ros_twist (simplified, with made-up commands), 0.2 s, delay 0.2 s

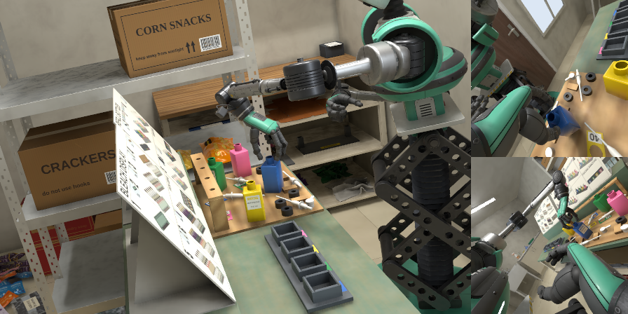R 197 -6 183, -59 80 -1, 81 59 -1, 51, tips 15 14 124, 24 80 126, 6 80 125, -10 40 66, -21 39 60. L 449 193 123, 0 0 -100, 97 -23 0, 41, tips 15 -19 125, 24 -75 125, 6 -75 125, -10 -40 66, -21 -39 60. Base. Camera 183 1730 707, 22 -91 -34, -97 -17 -17

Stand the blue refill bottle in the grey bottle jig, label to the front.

right_twist: {linear: {x: 0.000, y: 0.000, z: 0.000}, angular: {x: 0.00, y: 0.00, z: 0.00}}
right_gripper: {position: 0.051}
right_thumb: {thumb_x: 0.000, thumb_y: 0.000, thumb_z: 0.000}
right_index: {index_x: 0.000, index_y: 0.000, index_z: 0.000}
right_middle: {middle_x: 0.000, middle_y: 0.000, middle_z: 0.000}
right_ring: {ring_x: 0.000, ring_y: 0.000, ring_z: 0.000}
right_little: {little_x: 0.000, little_y: 0.000, little_z: 0.000}
left_twist: {linear: {x: 0.000, y: 0.000, z: 0.000}, angular: {x: 0.00, y: 0.00, z: 0.00}}
left_gripper: {position: 0.028}
left_thumb: {thumb_x: 0.000, thumb_y: -0.013, thumb_z: 0.000}
left_index: {index_x: 0.000, index_y: 0.015, index_z: 0.000}
left_middle: {middle_x: 0.000, middle_y: 0.015, middle_z: 0.000}
left_ring: {ring_x: 0.000, ring_y: 0.000, ring_z: 0.000}
left_little: {little_x: 0.000, little_y: 0.000, little_z: 0.000}
cmd_vel: {linear: {x: 0.000, y: 0.000}, angular: {z: 0.00}}
